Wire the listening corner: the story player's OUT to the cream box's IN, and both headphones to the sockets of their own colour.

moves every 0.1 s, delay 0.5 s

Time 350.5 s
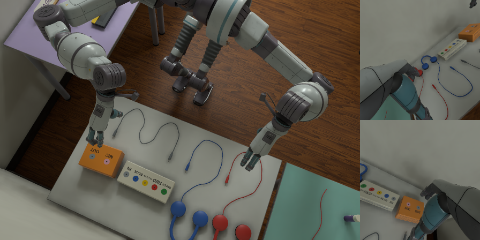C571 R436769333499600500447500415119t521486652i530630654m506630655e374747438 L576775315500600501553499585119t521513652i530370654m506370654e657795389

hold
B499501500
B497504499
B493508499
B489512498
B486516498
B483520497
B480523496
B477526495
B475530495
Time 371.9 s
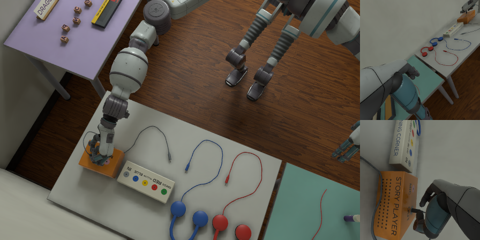C571 R411807315424559473531497405010t525536633i526578636m509555583e479764460 L667775323500600501561499579119t521513652i530370654m506370654e754795390

R527505504502521480500
R526504504500521480500
R525502505499521481500
R524501506498521481500
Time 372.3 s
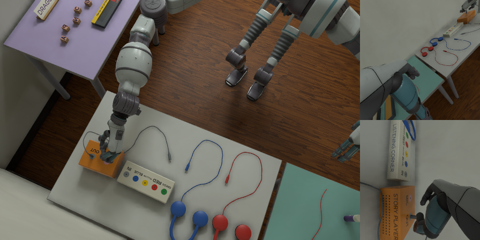C571 R423803319427566482521496402012t524535633i526581635m509554592e476760465 L667774323500600501561499579119t521513652i530370654m506370654e754795390

R524499506496521482500e503499495
R524500506494521482500e500500499
R524499507493521482500e497502504
R523501508492521483500e495506509
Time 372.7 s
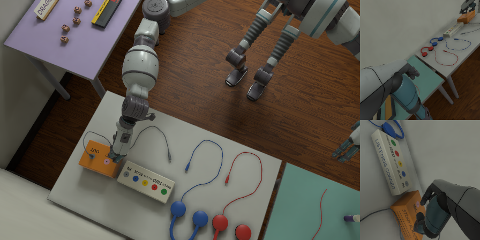C571 R435805321445584502491496400012t524536634i526581635m509554593e479759460 L667775323500600501561499579119t521513652i530370654m506370654e754795390

R524500508490521484500e493509511
R524500509489521485500e491510516
R524502510488521485500e490512518
R524502510487521486500
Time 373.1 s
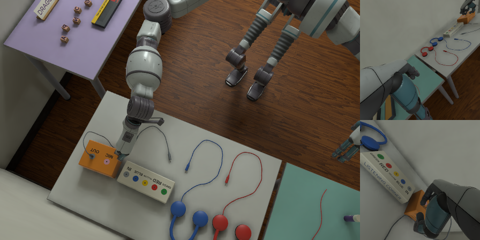C571 R446806324471595509461497408012t524536634i526581635m509554593e480759458 L667774323500600501561499579119t521513652i530370654m506370654e754795390

R526501509486521487500
R526504510485521489500
R527506510484521490500
R529517511485520492500e496525518
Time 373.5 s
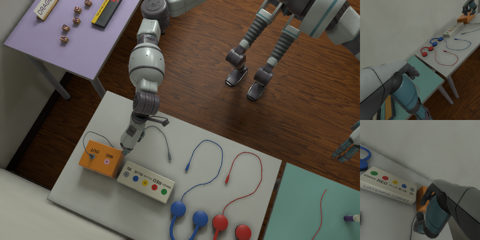C571 R458806328496600500434498425012t524536634i526581635m509554593e477763463 L667775323500600501561499579119t521513652i530370654m506370654e754795390

R531527511485519493500e499529515
R532538511485518494500e503536512
R531542510486517495500e506539509
R525536508489513497500e508533505
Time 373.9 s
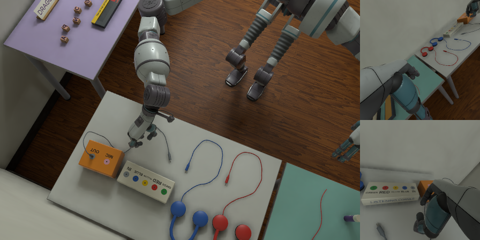C571 R469807331511597478414498449012t524536634i526581635m509554593e473770472 L667774323500600501561499579119t521513652i530370654m506370654e754795390

R518525505492509499500e507523502
R509511502
hold
hold
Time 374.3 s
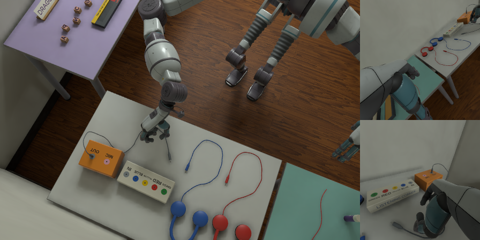C571 R481816335511588453403499475012t524536634i526581635m509554593e473782479 L667774323500600501561499579119t521513652i530370654m506370654e754795390

hold
R501502493500501499500
R503504486
R506506479
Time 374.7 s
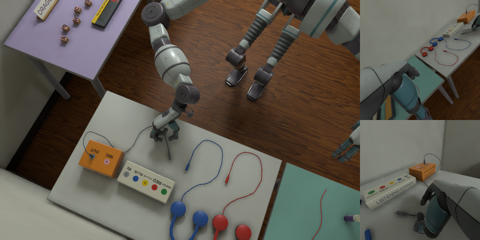C571 R489827337506581441401499489012t524536634i526581635m509554593e475793481 L667775323500600501561499579119t521513652i530370654m506370654e754795390

R506507476
R506508476
R504509481500501500500e510501481
R502511487
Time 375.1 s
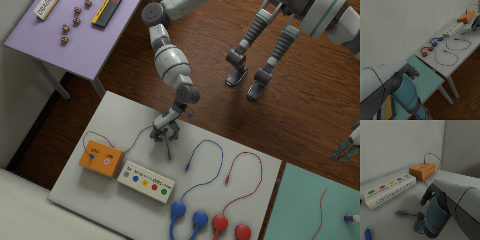C571 R489827336506581441401500490012t524536634i526581635m509554593e476793480 L667774323500600501561499579119t521513652i530370654m506370654e754795390

R501510493
R500509498
R501505499
hold
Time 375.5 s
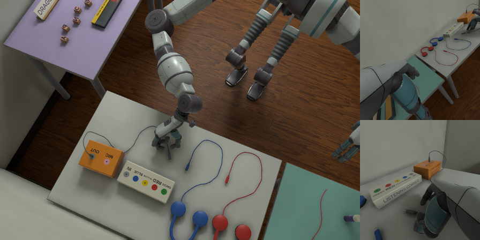C571 R492830326506581442401501490012t524536634i526581635m509554593e480795471 L667775323500600501561499579119t521513652i530370654m506370654e754795390

hold
Ri500499500
Rt500502499i501497499m500500497
Rt500505498i501495498m500499496
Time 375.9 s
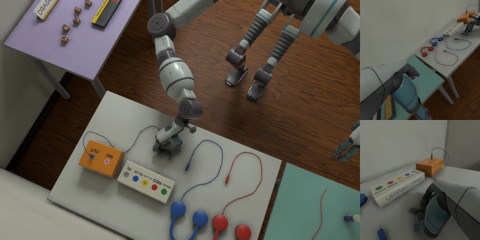C571 R492834323506581442400501491012t524536633i526581635m509554593e483796468 L667775323500600501561499579119t521513652i530370654m506370654e754795390

Rt500508497i501492497m500500496
R499502500t500507498i501493498m500500496
R499499500t500505499i501495499m500500496
R500495500t500504500i501496500m500500496
R500490500t500505500i500496500m500500496
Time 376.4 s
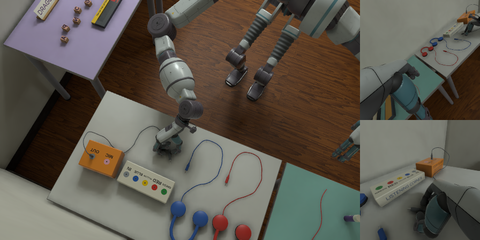C571 R492834323506581441400501491010t525537633i526580634m509554592e483796468 L667774323500600501561499579119t521513652i530370654m506370654e754795390

R500488500t500503500i500498500m500500496
R500488500t500501501i500499501m500500496
R500489500t500502500i500498500m500501497e497492499
R500493500t499499503i499501503m500500512
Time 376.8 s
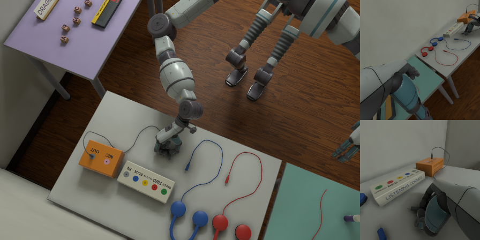C571 R492834323506581442400501491000t525545630i528572632m509554586e483796468 L667775323500600501561499579119t521513652i530370654m506370654e754795390

Rt499501503i500499503
Rt499502502i500498502
Rt500496500i500503500
Rt500492500i499508500
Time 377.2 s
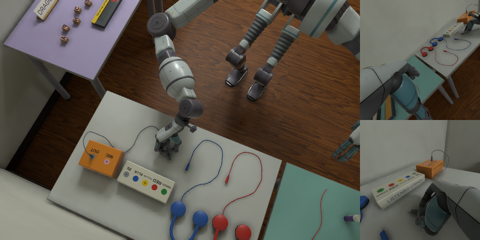C571 R492830323506581442400501491000t525548630i528569632m509554581e482794467 L667774323500600501561499579119t521513652i530370654m506370654e754795390

Rt500489500i498511500
Rt500491500i499509500
Rt500494500
hold
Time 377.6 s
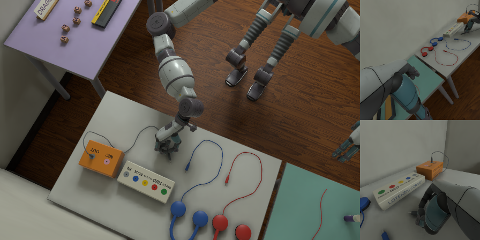C571 R492828323506581442400501491000t524549633i528568636m509554592e482793467 L667775323500600501561499579119t521513652i530370654m506370654e754795390

hold
hold
R500501500500499500500
R499505499500496501500
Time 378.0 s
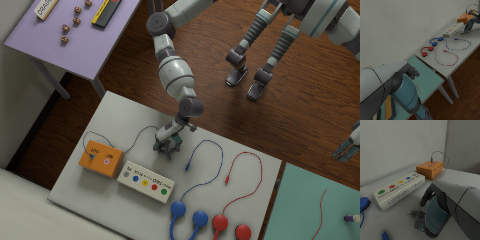C571 R492828323506581442400501491007t524539633i526578635m509554593e482793467 L667775323500600501561499579119t521513652i530370654m506370654e754795390

R499509498500494501500
R498511499500495500500
R499510500
R500508500
R501506500
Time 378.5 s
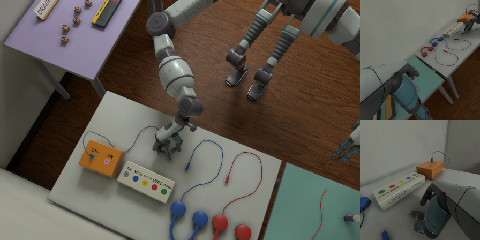C571 R492828323506581442401500490011t524536633i526580635m509554593e482793467 L667775323500600501561499579119t521513652i530370654m506370654e754795390

R500504500
R500503500
hold
hold
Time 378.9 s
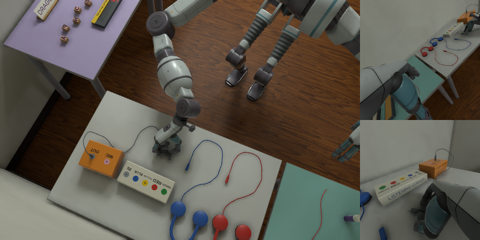C571 R492833322509581442401500484011t524536633i526580635m509554593e481794469 L667775323500600501561499579119t521513652i530370654m506370654e754795390

hold
Rt499504500i500496500
Rt499505500i500495500
R499502500i500495500
Ri500495500
Ri500495500
Rt499502500i500495500
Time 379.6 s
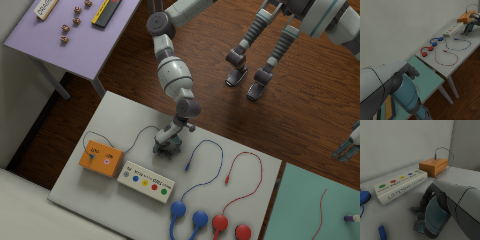C571 R492834322510581442401500484011t525536633i526580635m509554593e482795469 L667774323500600501561499579119t521513652i530370654m506370654e754795390

Rt499503500i500495500
Rt499504501i500495500
Ri500495500
Rt499499500i500499499
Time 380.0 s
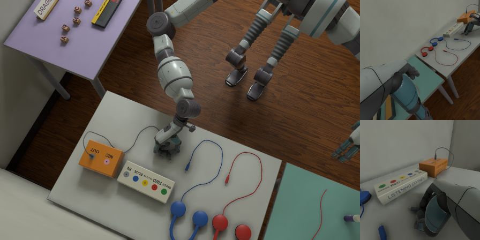C571 R492834322510581442401500484003t525541633i527575635m509554593e482796469 L667775323500600501561499579119t521513652i530370654m506370654e754795390

Rt500503498i501496497m500500498
Rt500507496i501493495m500499496
Rt501509496i502492495
Rm500500496
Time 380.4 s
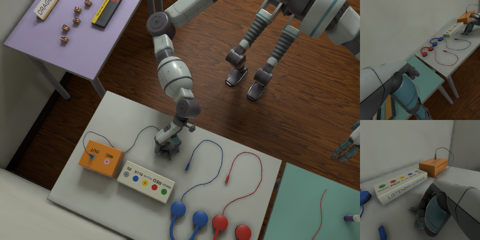C571 R492834322510581442401500484000t525543633i527569636m509554593e482796469 L667774323500600501561499579119t521513652i530370654m506370654e754795390

R500500500t501510496i502491495m500500496
R500498500m500500496
R500494500m500500496e498494499
R500489500t501507497i501493497m500500496
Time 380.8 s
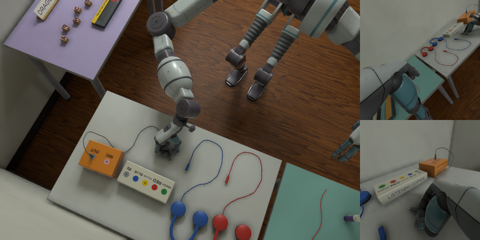C571 R492834322510581442401500484000t525543633i527568635m509554591e482795469 L667775323500600501561499579119t521513652i530370654m506370654e754795390

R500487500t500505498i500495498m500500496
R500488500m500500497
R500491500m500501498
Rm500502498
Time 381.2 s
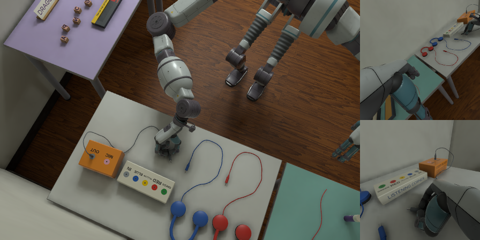C571 R492833322509581442401500484000t525543633i528568636m509554586e482795469 L667775323500600501561499579119t521513652i530370654m506370654e754795390

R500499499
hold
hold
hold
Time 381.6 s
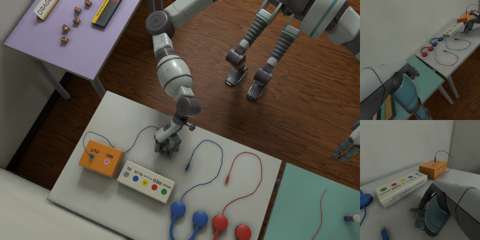C571 R492829322509581442401500484000t524543633i527568636m509554581e481793469 L667774323500600501561499579119t521513652i530370654m506370654e754795390

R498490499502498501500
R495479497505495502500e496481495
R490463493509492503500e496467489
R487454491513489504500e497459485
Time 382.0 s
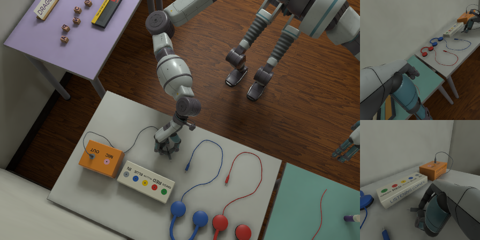C571 R492828322509581442401500484000t524543633i527568636m509556579e481792469 L667775323500600501561499579119t521513652i530370654m506370654e754795390

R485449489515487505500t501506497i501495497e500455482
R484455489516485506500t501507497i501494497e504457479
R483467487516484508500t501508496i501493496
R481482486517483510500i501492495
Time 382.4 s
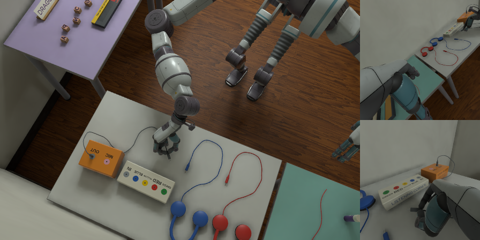C571 R490822321510584446402499480000t524543633i527568636m509556579e480789468 L667775323500600501561499579119t521513652i530370654m506370654e754795390

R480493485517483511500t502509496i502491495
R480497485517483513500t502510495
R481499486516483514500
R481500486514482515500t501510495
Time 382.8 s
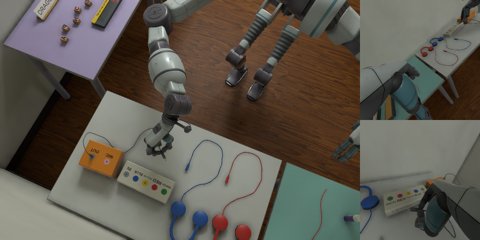C571 R484803318512594468408498460000t524543633i527568636m509556579e480772460 L667774323500600501561499579119t521513652i530370654m506370654e754795390

R481500486513482517500e519486478
R481502487512482518500e517487480
R482501487511483519500
R482502487510483519500
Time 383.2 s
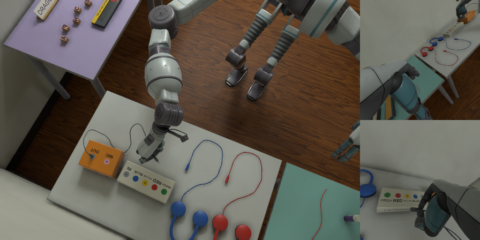C571 R476801313500600495421497438000t525543633i528568636m509556579e487761449 L667775323500600501561499579119t521513652i530370654m506370654e754795390

R482502487509483520500
R482502489508483520500
R482503490506483520500
R482504490504483520500
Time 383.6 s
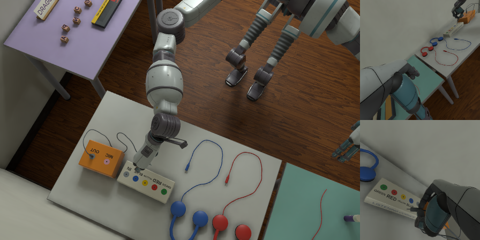C571 R467800308476596511441495419000t525544633i528568636m509556579e495755440 L667775323500600501561499579119t521513652i530370654m506370654e754795390

R483506491503485518500
R485506491502488515500
R486507492501490513500t501508496i501492495e497503504
R487509494500491512500i501493496e496504504
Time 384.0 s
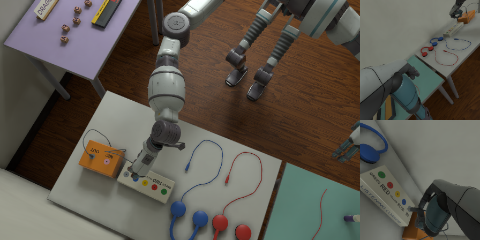C571 R458801303447584514464493407000t525544633i528568636m509556579e500754435 L667775323500600501561499579119t521513652i530370654m506370654e754795390

R490511496500493509500t501506497i501494497
R494512497500495505500t501504498i501496498
R497513499
R498509500499499501500
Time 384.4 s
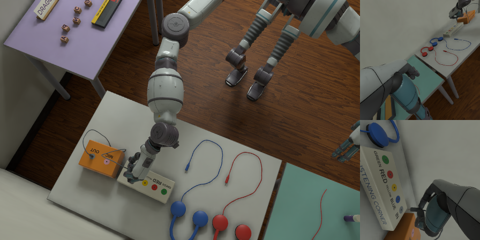C571 R450802298427568505486491401000t525544633i528568636m509556579e500756436 L667775323500600501561499579119t521513652i530370654m506370654e754795390

R499504500
R500501500
hold
hold
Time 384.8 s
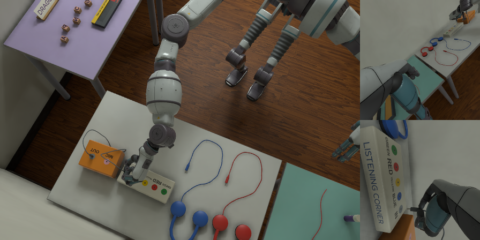C571 R446806296419559498496490401000t525543633i527568636m509556579e499758436 L667775323500600501561499579119t521513652i530370654m506370654e754795390

hold
R498502500501500500500
R497503501
R497504501501500499500
R498504501
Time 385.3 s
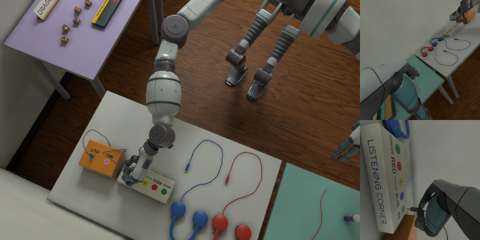C571 R446808296419559497496489401000t525543633i528568636m509556579e498760437 L667775323500600501561499579119t521513652i530370654m506370654e754795390

R499504500
R500504500
R500504500
R500504500
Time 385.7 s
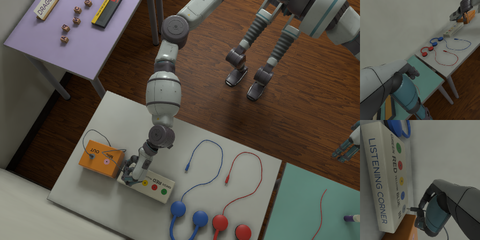C571 R445809296419559497496490401000t525543633i528568636m509556579e499760437 L667775323500600501561499579119t521513652i530370654m506370654e754795390

R500504500
R501504500
hold
R500502500t501505497i501495497
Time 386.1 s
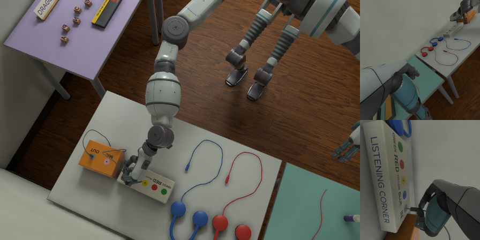C571 R445810296420560498496491400000t525543633i528568636m509556579e499761436 L667775323500600501561499579119t521513652i530370654m506370654e754795390

Rt501506497i501494497
Rt501507497i501493496
Rt501508497
Rt501509496i501492495
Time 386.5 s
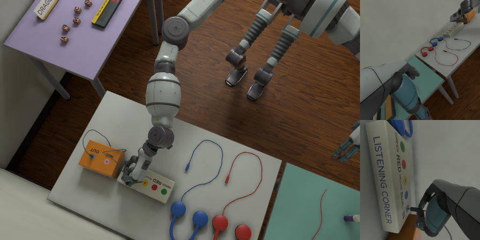C571 R445812296420560498496491401000t525543633i528568636m509556579e499762436 L667774323500600501561499579119t521513652i530370654m506370654e754795390

Rt501510495i502491494
hold
R499503499
R498506499
